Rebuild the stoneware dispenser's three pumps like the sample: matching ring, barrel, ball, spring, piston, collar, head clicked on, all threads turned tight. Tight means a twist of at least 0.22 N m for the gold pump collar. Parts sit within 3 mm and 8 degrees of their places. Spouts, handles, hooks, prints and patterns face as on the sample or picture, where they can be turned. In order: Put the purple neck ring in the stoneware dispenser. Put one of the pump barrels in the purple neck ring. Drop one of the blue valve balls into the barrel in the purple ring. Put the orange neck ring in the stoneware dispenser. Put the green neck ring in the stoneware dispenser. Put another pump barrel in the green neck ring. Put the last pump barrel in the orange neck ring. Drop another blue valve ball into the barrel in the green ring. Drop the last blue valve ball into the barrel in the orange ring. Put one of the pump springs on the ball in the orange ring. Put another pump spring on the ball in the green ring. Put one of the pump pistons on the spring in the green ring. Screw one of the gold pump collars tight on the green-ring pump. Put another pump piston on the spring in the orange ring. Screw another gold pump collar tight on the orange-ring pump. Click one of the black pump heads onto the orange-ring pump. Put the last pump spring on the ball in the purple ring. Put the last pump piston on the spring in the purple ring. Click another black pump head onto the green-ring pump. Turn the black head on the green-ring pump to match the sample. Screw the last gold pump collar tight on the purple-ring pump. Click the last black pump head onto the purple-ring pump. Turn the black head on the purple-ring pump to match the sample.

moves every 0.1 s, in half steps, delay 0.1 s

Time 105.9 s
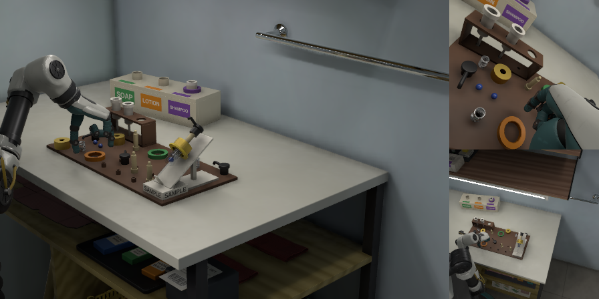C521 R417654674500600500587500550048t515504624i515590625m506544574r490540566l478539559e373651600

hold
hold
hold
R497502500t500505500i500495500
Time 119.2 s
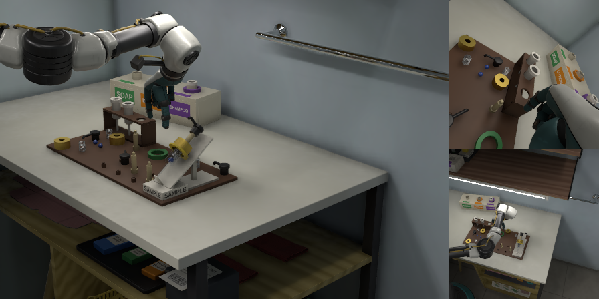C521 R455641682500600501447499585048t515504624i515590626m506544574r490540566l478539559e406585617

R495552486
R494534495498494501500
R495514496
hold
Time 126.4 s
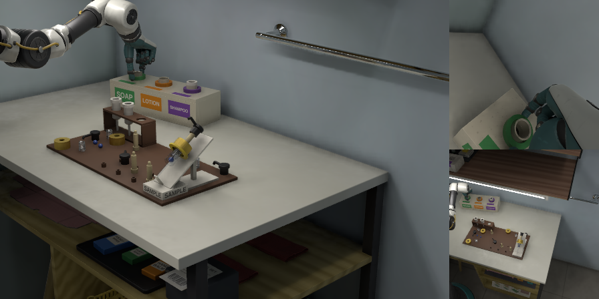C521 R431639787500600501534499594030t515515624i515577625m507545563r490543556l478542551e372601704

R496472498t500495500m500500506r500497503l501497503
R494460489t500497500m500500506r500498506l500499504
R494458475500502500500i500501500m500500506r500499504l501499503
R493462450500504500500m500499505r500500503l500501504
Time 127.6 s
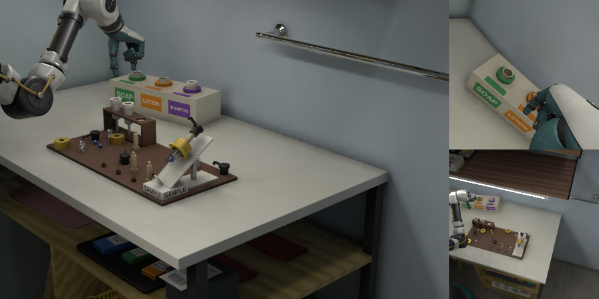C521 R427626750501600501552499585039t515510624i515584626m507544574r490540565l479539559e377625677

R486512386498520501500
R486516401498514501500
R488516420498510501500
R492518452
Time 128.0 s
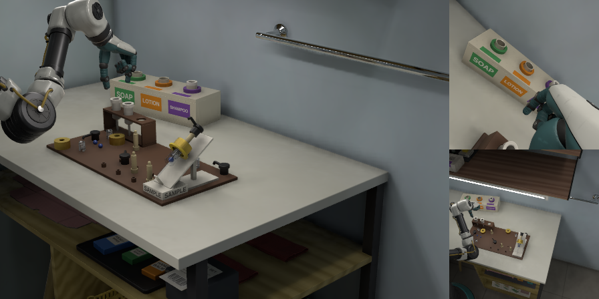C521 R425629727501600500563499577039t515510624i515584626m507544574r490540566l479539559e385628649

R495520479
R496514495
hold
hold
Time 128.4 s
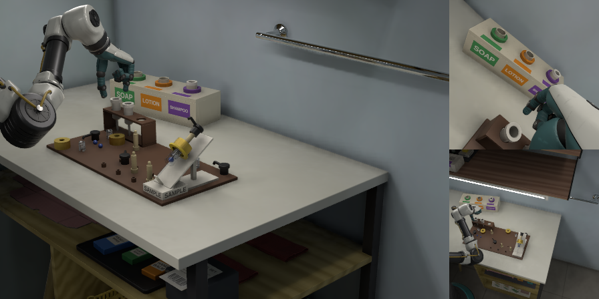C521 R424633722500600500565500576039t515510624i515584626m507544574r490540566l479539559e388626637

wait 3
R498498501
R500498503
hold
hold
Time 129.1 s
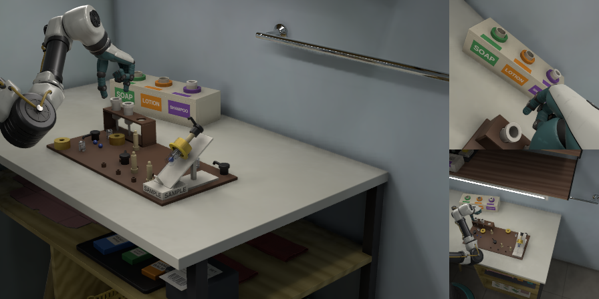C521 R424633722500600500565500576039t515510624i515584626m507544574r490540566l479539559e388626637

hold
R497500500t500505500i500495500
R496506501
R496516501t500505500i500495500
R497522500t500504500i500495500
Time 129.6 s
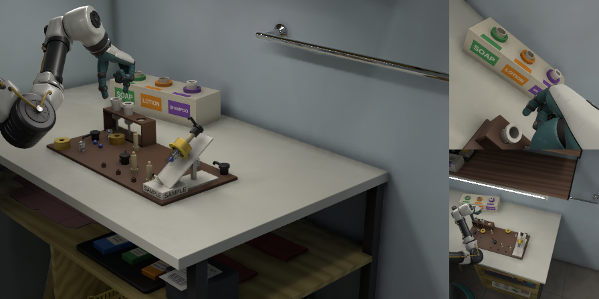C521 R424634722500600500565500576035t515512624i515581626m507544574r490540566l479539559e388626637

R497520500t500504500i500495500
R498512501i500495500
Rt500504500i500494500
Ri500494500
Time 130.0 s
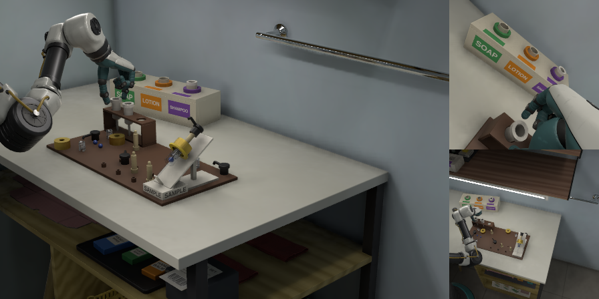C521 R424638722500600500565500576026t515517624i515574626m507544574r490540566l479539559e385628637

R497496500t500504500i500494500
Rt500504500i500494500
Rt500504500i500494500
Rt500504500i500494500
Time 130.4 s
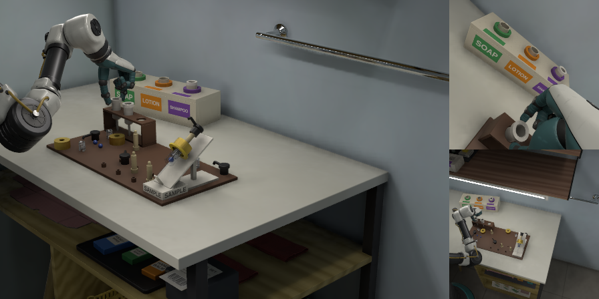C521 R424638723500600500565500576020t515521624i515568626m507544574r490540566l479539559e385628637

Rt500504500i500494500
Rt500502500i500496499
Rt500506499i501492497m500500498r500500499l500501499
Rt501510498i502488496m500500497r500500497l500500497
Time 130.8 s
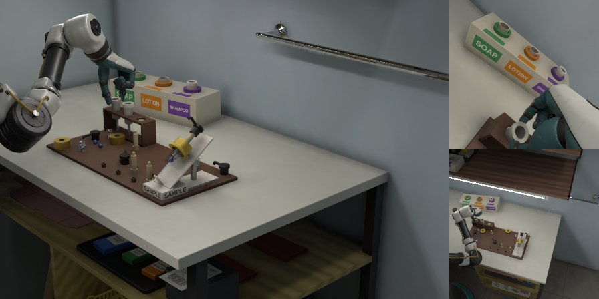C521 R424638723500600500565500576015t515523624i515564626m507544574r490540566l479539559e385628637

R497486500t501511497l501500497
R496472498t501512497i502487496m500500497r500500497l501500497
R497448500m500500497r500500497l501501497
R497432500m500500497
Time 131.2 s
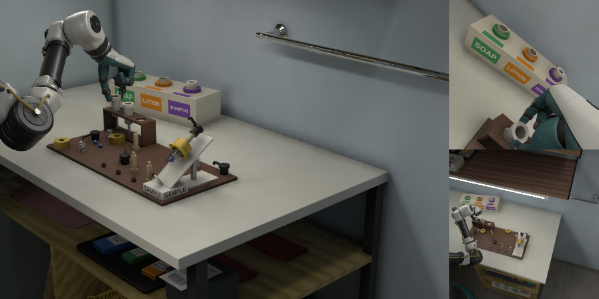C521 R424636722500600500565500576014t515524624i515563625m507544571r490540562l479539556e386627637

R498422501m500500497r500500497l500500498
R498428504m500500497r500500497l500500498
R499446523
R503466545m500500497r499501498l500501498
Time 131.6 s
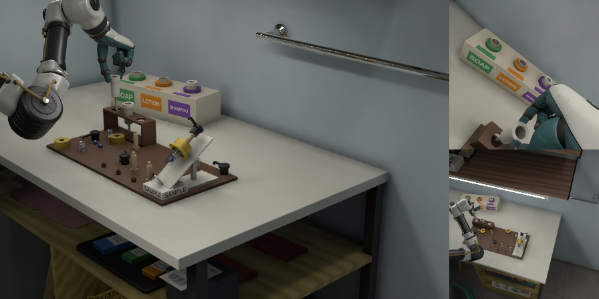C521 R424623723500600500565500576014t515524624i515563625m507544567r491540559l479540554e391622641

R505480574
R506482592500500500500m500500497
R507480604m500501498r500501499l500501499
R508478608
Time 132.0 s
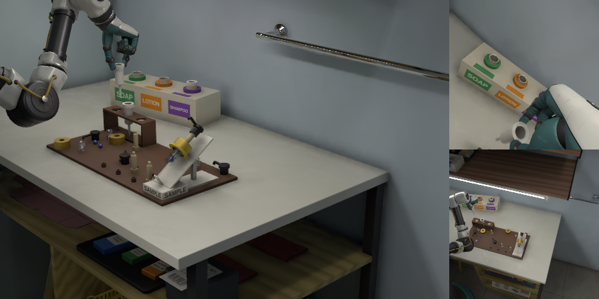C521 R426618738499600500564500576014t515524624i515563625m507544564r490541557l479541552e383625666

R510478607
R508478606r500502499
R510478607
R510478607
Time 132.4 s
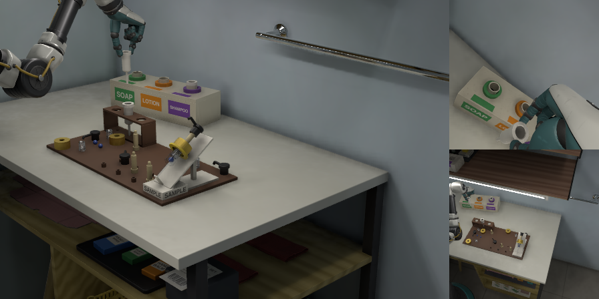C521 R428614759499600500564501577015t515524624i515563625m507545563r490542556l478541551e375616690

R511480606
R511480599
R507486584
R505492564
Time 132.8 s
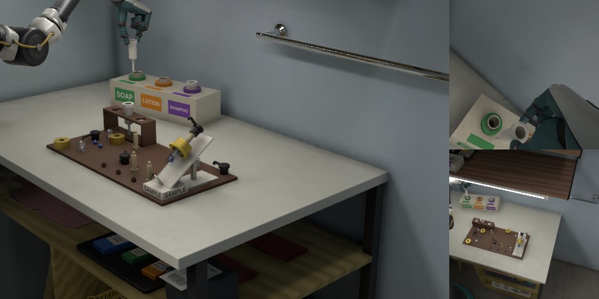C521 R430611780499600499564501577015t515524624i515563625m507545563r490543556l478541551e370600705

R505504536
R502512516
R501512502
R499504498
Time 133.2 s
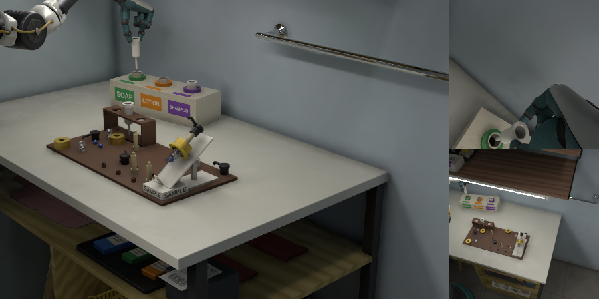C521 R431612787500600500564500577015t515524624i515563625m507545563r490543556l478541551e369591710

hold
hold
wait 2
R496496495
hold
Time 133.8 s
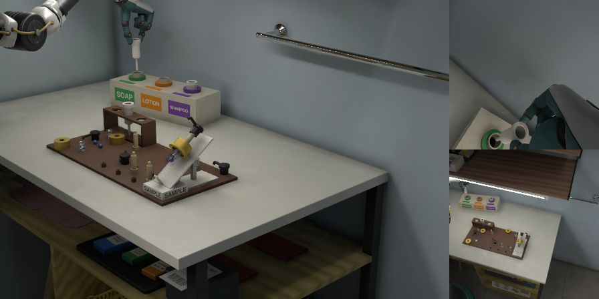C521 R431613787500600500565500576015t515524624i515563625m507545563r490543556l478541551e369592710

hold
hold
R497504500
R498514501
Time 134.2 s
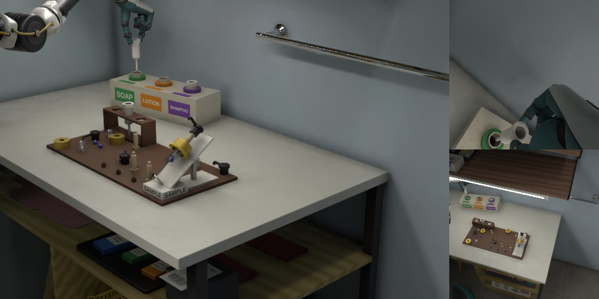C521 R431613787500600500565500576015t515524624i515563625m507545563r490543556l478541551e369592709

R498532501498500501500
R498542501497500502500
R498544501
R497538500497500500500
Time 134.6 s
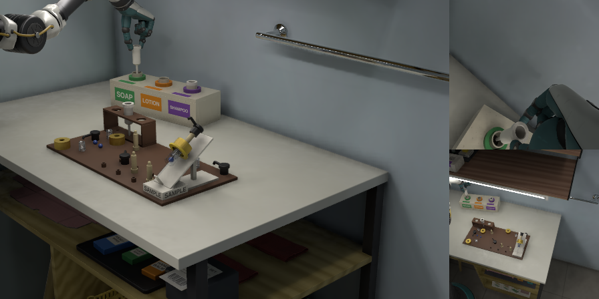C521 R431617787499600499565501576015t515524624i515563625m507545563r490543556l478541551e369593709

R496532498
R496528498
R497526500
R497526500
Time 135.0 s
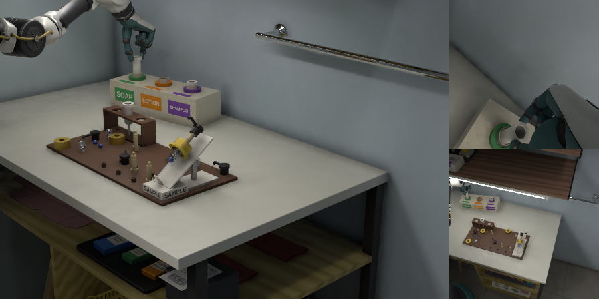C521 R432627787499600497565502576015t515524624i515563625m507545563r490543556l478541551e368596709

R496528498
R498528497
R498524497
R496516498
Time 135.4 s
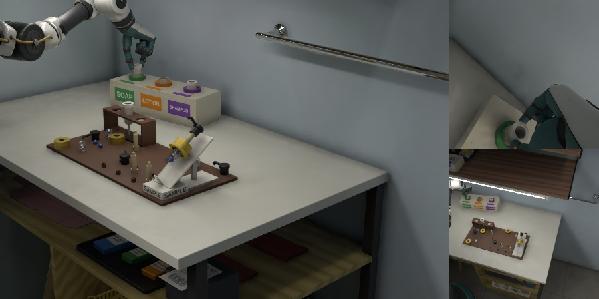C521 R432632787499600498565502576015t515524624i515563625m507545563r490543556l478541551e368598708

R496508498
hold
hold
R498496497t500509499i502491498
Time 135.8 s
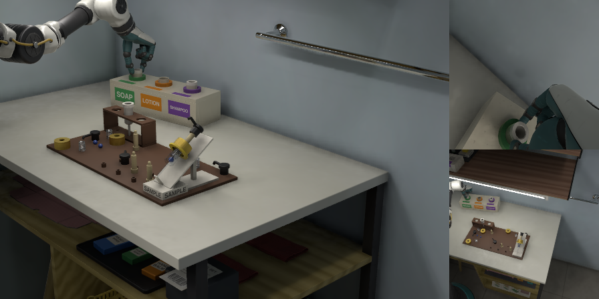C521 R432636787499600498565502576015t515524624i515563625m507545563r490543556l478541551e367599707

R499494498t500503499i501497499
Rt500499500i500501500
R496492498t500497500i499503500
R496484498t500495500i499505500
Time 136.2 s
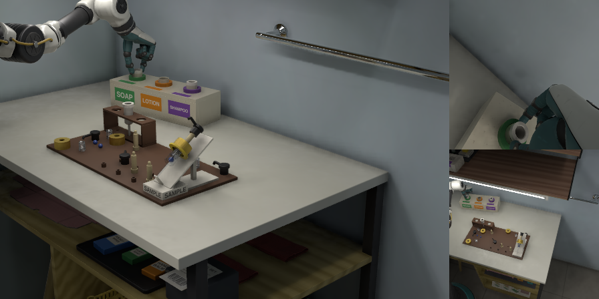C521 R432635787499600498565502576016t515523624i516564626m507545563r490543556l478541551e368598708

R496474495t500486500i500517500m500500502r500498504l500500503
R497468482t500491500i500514500m500498507r500499504l500499503
R498468464500496500500t500496500i500509500m499499508r500498507l501498506
R499474438500484500500m499499508l500499504
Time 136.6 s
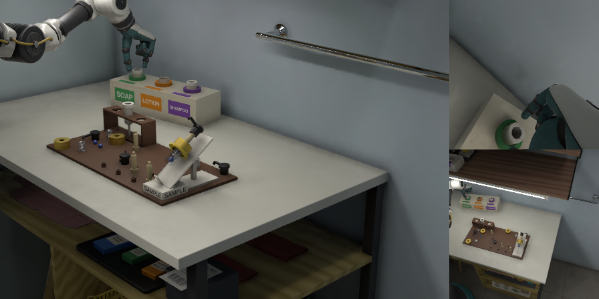C521 R432632786499600498565502576033t515513624i515578626m507545565r490542559l478541553e368599707

R499474418501474502500r500500504l500500503
R499478408501466502500m500500503r500500502l500500502
R499480408501462502500r500500502
R499484414500460500500
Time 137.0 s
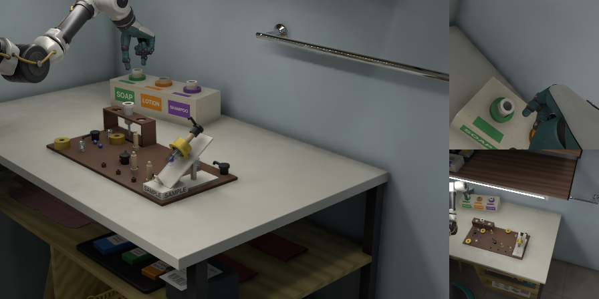C521 R432628772499600498553502585033t515514624i515580626m506544573r490541564l478540557e373611697

R498486420500460500500r500500502l500500501
R499488424498460501500
R500492426500460503500
R500494426501462502500
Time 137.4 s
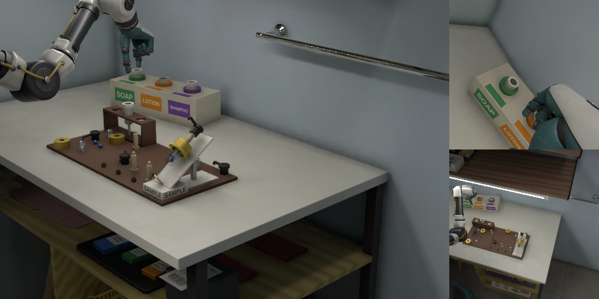C521 R432625756501600498528501596033t515514624i515580626m506544574r490541566l478540559e382617682

R500496426501462502500
R500498423501460502500
R501502424501460502500
R500506423501462502500
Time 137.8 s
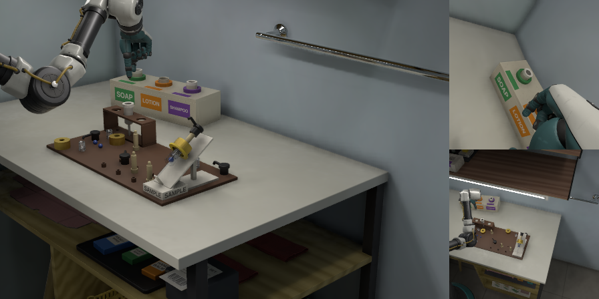C521 R433625742501600499502501600033t515514624i515580626m506544574r490541566l478540559e392616664

R499508418501462502500
R500510413501462502500
R501512410501464502500
R501514417501470502500
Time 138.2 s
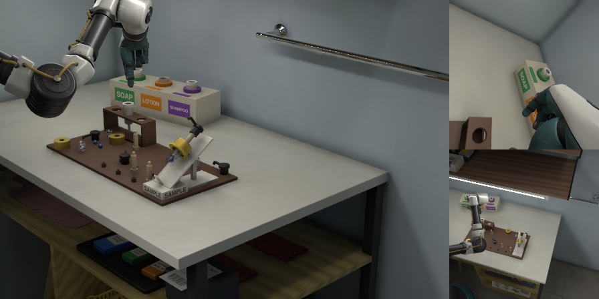C521 R433628726501600500476501597033t515514624i515580626m506544574r490541566l478540559e400609642

R499514431501478502500
R499516458500488500500
R499516481
R498512497
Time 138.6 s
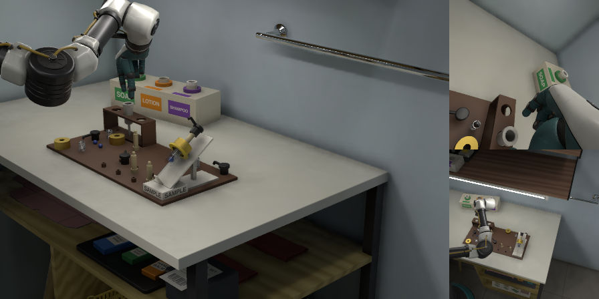C521 R433631712500600500461500592033t515514624i515580626m506544574r490541566l478540559e404597625

R499504498500500500500
hold
hold
hold
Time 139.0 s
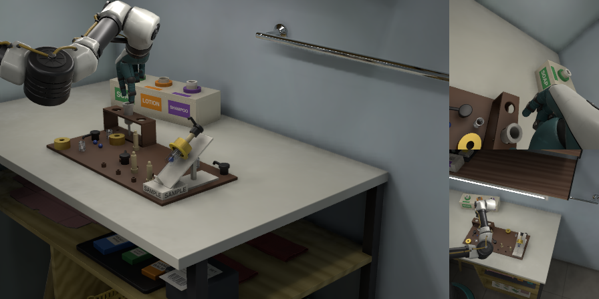C521 R433633712500600500460500592033t515514624i515580626m506544574r490541566l478540559e404597624

R497500500t500505500i500495500
R498506501
R498516501t500505500i500494500
R498520501t500504500i500494500
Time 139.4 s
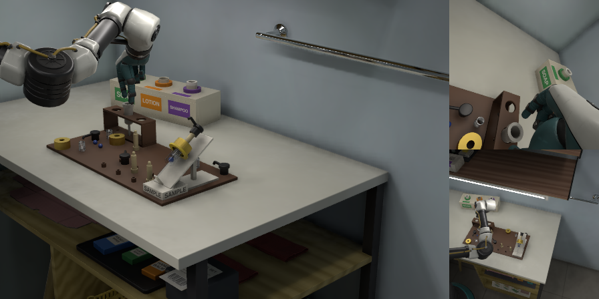C521 R433634712500600500460500592028t515517624i515576626m506544574r490541566l478540559e404597624

R496520501t500504500i500493500
R497512500500500500500i500493500
R497504500t500504500i500493499
Rt500504500i500493500
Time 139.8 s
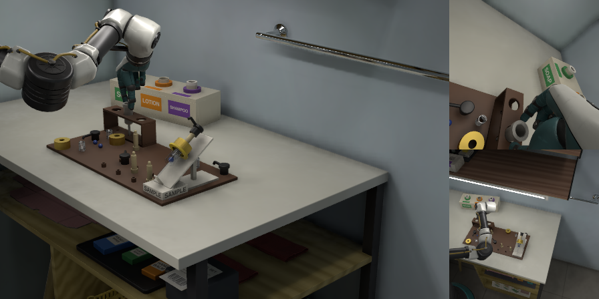C521 R433638712500600500460500592019t515522624i515568626m506544574r490541566l478540559e403600625

Rt500504500i500494500
Rt500501500i500499500
Rt500504499i501496498r500500499
Rt500508498i501492497m500500498r500500497l501500498
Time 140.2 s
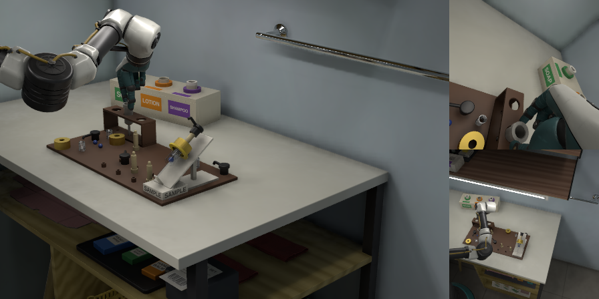C521 R433638712500600500460500592016t515523625i515565626m506544574r490541566l478540559e403600625

Rt501512497i502489496m500500497
Rr500500497l501501497
R497486500i502489497m500500497r500500497
R497472500m500500497l500500498
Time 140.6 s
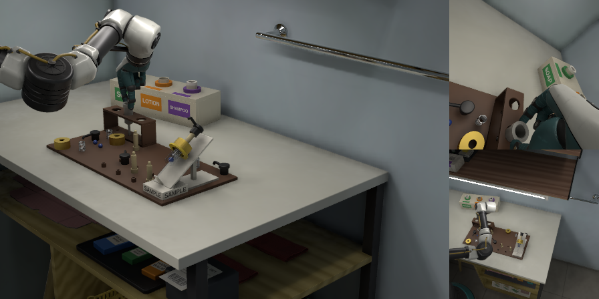C521 R433638712500600500460500592014t515525624i516564625m506544571r490541563l479540556e403600625

R497446500m500500497r500500497l500500498
R499426498
R497420500i501489497m500500497r500500497l500501498
R498428504
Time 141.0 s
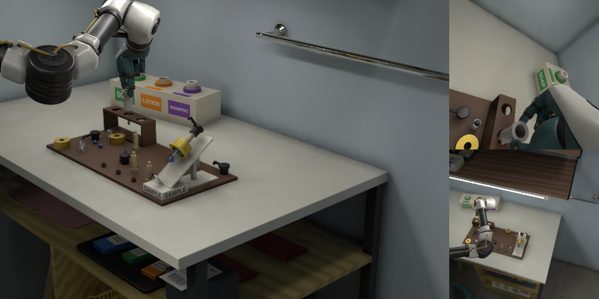C521 R434628712500600500460500592014t515525624i516564625m506544568r491541560l479540554e405596625

R505450524500504500500m500500497r499501497l500501498
R514470547500510500500
R520482570500522500500m500500497l500501498
R522482583500532500500
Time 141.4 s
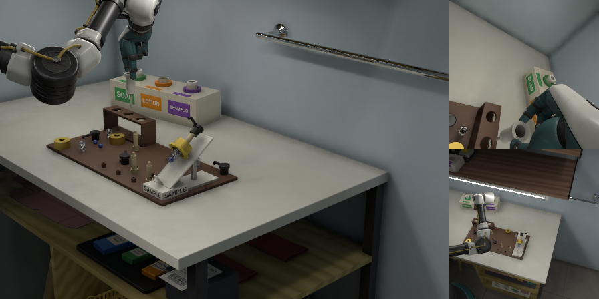C521 R436619718500600500464500593014t515525624i515564625m506544565r490541557l478542552e405599634

R522482583500538500500m500501498r500501499
R521482579500540500500
R521482572499540498500
R520482570499540498500
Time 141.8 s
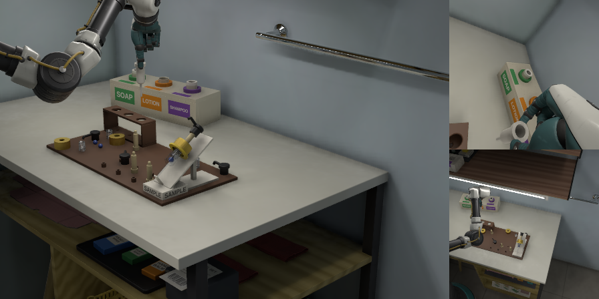C521 R440616734499600500489500599014t515525624i515564625m506545562r490542556l478542551e400607657

R518484569500540497500
R520486567500540497500
R521486569500540497500
R524484572499540498500
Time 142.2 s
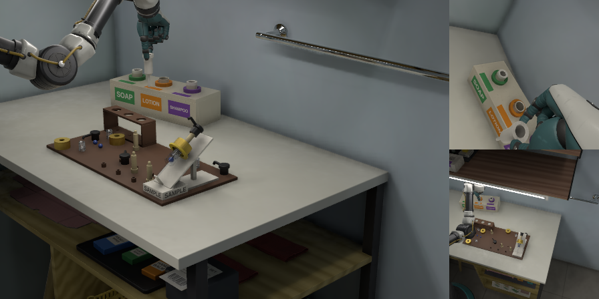C521 R444614747499600500512500599014t515525624i515564625m506545562r490542556l478542551e394606675

R524482577500540497500
R525482581500538497500
R522486573500532497500
R517490560500524497500
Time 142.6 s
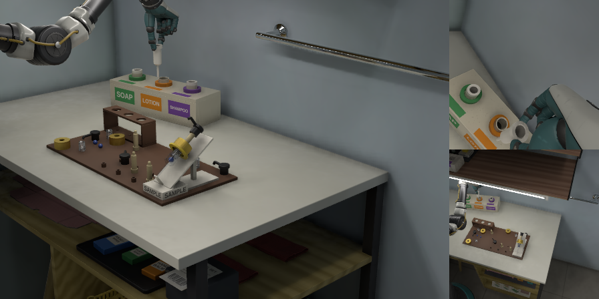C521 R449611762499600500538500593014t515525624i515564625m506545562r490542556l478542551e387596692

R512502536
R505512514
R501514502
hold
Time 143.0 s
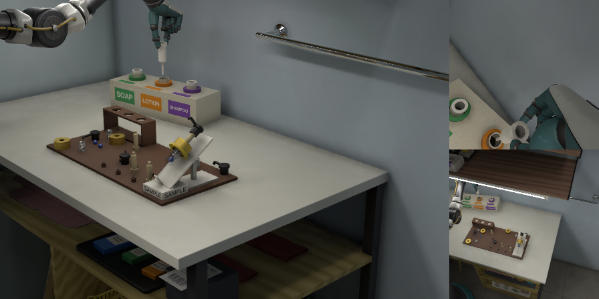C521 R452612771499600500547500588014t515525624i515564625m506545562r490542556l478542551e384587700

hold
hold
R496504498
R497514500
R499530498497502500500
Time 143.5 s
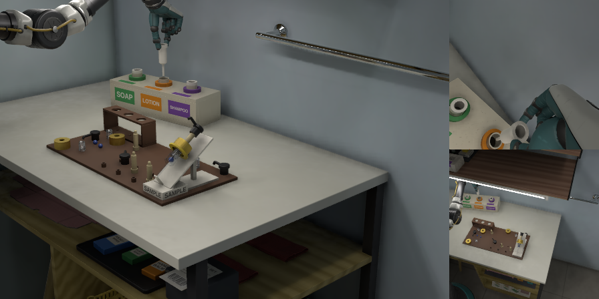C521 R452613771500600500547500588014t515525624i515564625m506545562r490542556l478542551e384588699

R498542501
R497544500497500502500
R497538500
R498530497
